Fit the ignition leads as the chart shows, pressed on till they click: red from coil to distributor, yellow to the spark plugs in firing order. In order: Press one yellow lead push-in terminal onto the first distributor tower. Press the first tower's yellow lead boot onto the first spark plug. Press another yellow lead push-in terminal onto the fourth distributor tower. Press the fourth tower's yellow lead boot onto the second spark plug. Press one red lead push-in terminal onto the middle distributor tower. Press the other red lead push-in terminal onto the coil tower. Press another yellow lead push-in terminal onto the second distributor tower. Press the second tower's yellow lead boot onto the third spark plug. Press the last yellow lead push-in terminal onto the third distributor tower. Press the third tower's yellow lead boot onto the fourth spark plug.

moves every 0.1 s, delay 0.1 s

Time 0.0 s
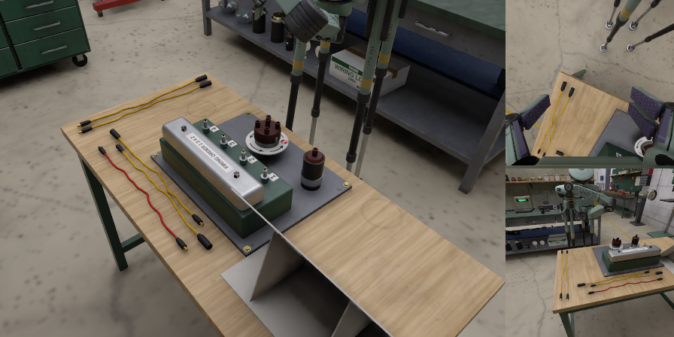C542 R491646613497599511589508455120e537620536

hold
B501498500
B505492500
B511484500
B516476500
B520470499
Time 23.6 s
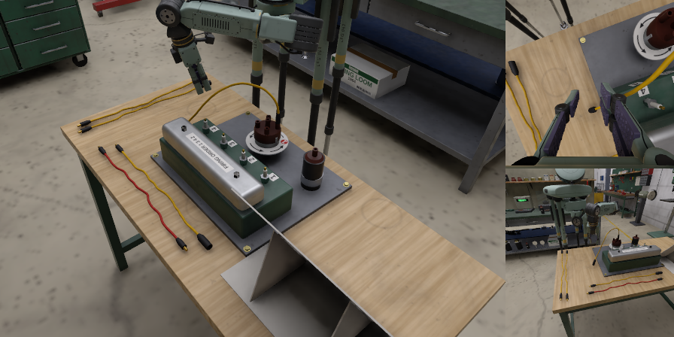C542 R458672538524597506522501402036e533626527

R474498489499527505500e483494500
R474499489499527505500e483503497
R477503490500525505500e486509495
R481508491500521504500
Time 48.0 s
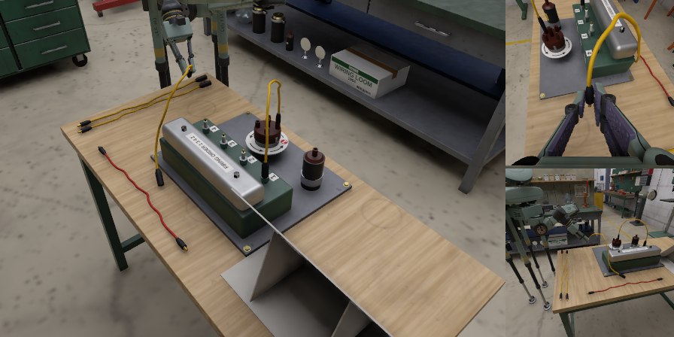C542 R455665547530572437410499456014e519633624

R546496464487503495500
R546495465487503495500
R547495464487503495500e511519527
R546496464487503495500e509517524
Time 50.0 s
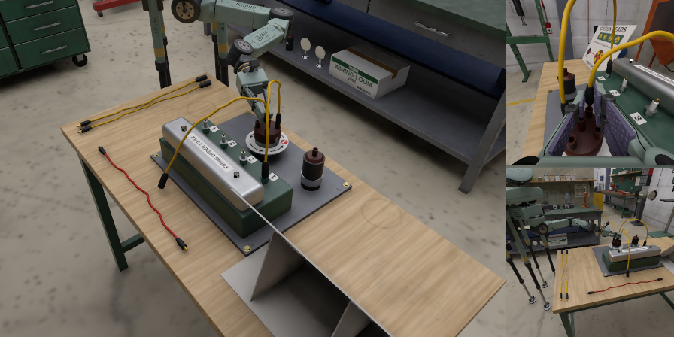C542 R510674503532528409406500467014e527666641

R500500500
hold
hold
hold
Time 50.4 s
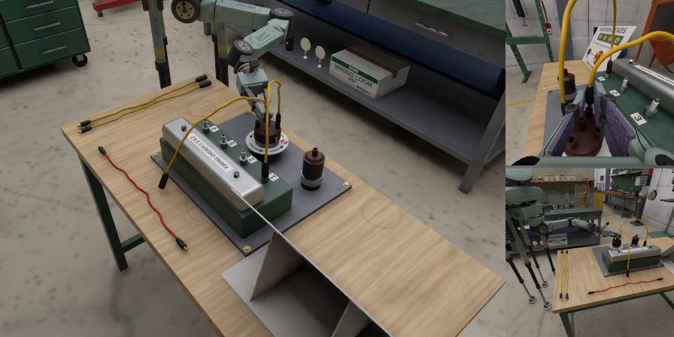C542 R510674503532527409406499467014e527667641

hold
hold
hold
hold
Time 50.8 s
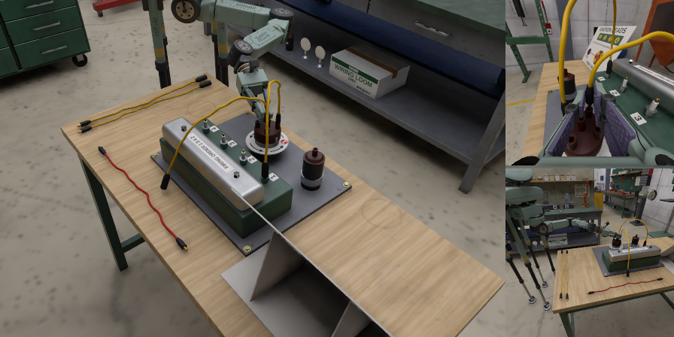C542 R510674503532527409406499467014e527667641

hold
hold
R500502500
R501505500
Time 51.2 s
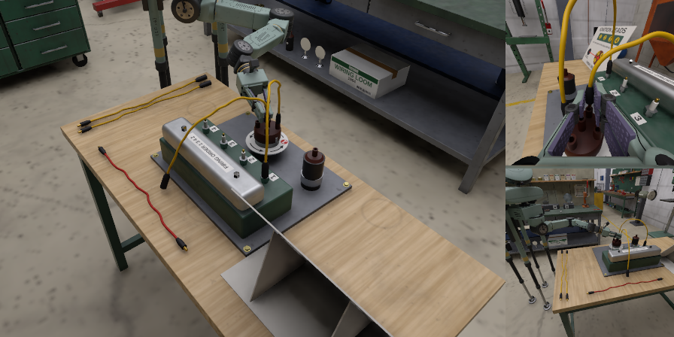C542 R510674503532527409406499467014e527667641

R501508500
R501509500500501500500
R500512500501501500500
R500514500502500500500
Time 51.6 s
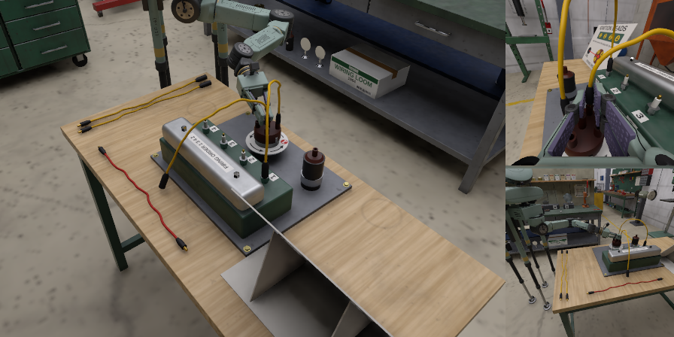C542 R510677503531527409405500468014e527670642

R500517500
R500517500503500501500
R500517500
R500512500
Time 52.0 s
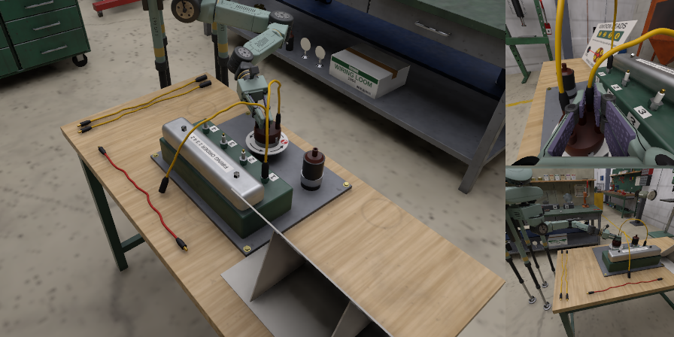C542 R510680503531526409405500468014e526671642

R500508500502500501500
R500504500501500501500
R500503500
hold
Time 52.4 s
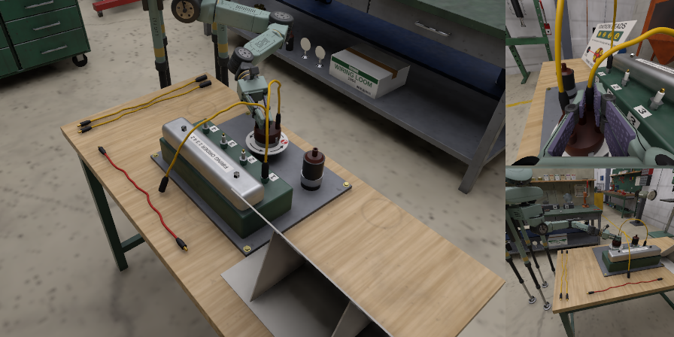C542 R510680503531526408405500468014e526671642

hold
hold
hold
hold
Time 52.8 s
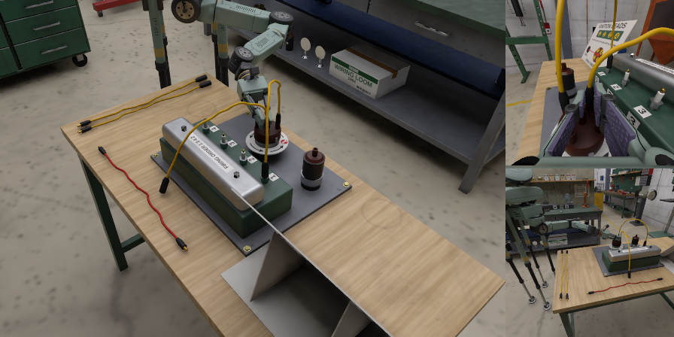C542 R510680503531526409405500468014e526671642

hold
hold
hold
hold
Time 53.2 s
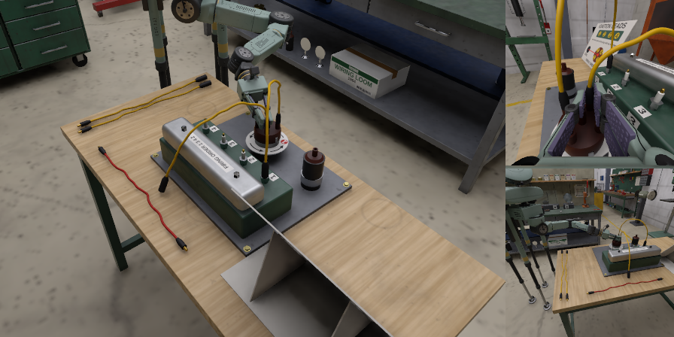C542 R510680503531526409405500468014e526671642

hold
hold
R500502500501499500510
R500501500501499500509
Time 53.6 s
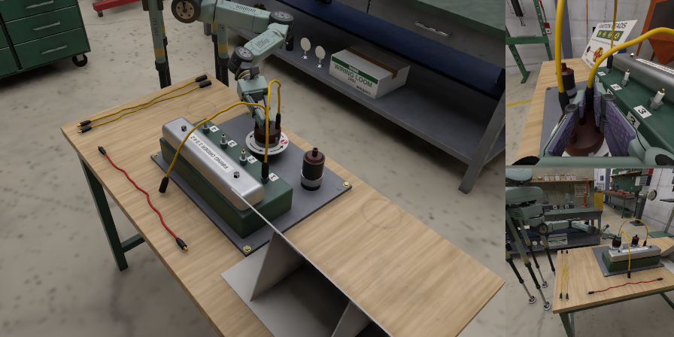C542 R510680503531526409405500468014e526671642

hold
hold
hold
hold
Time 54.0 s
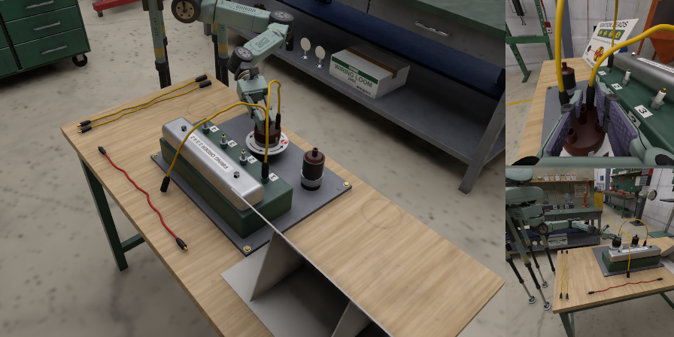C542 R510680503532527409406500467023e526671642

hold
hold
hold
hold
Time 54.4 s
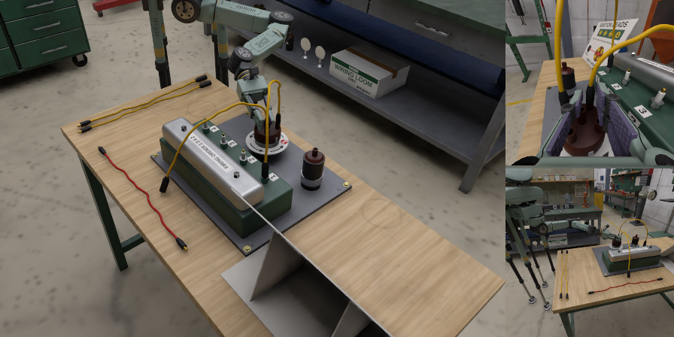C542 R510680503532527409406500467023e526671642

R500501500
hold
hold
hold
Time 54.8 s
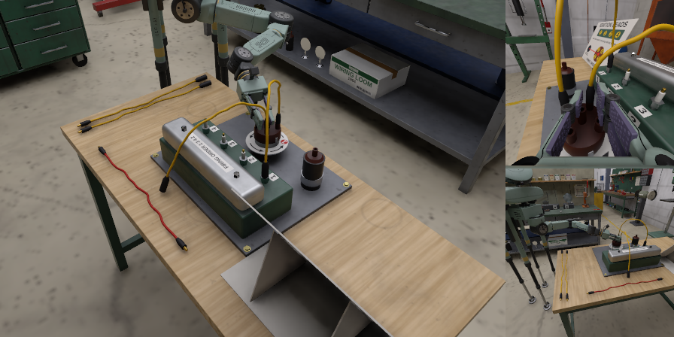C542 R510680503532527409405500467023e526671642

hold
hold
hold
R498497507
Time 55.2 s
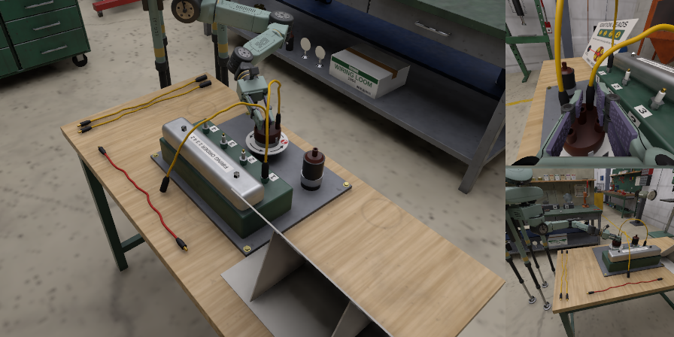C542 R510680503532527409406500467023e526671642

R495491514500500500513
R491482521501500501500
R488474522502500501500
R483466518503499501500
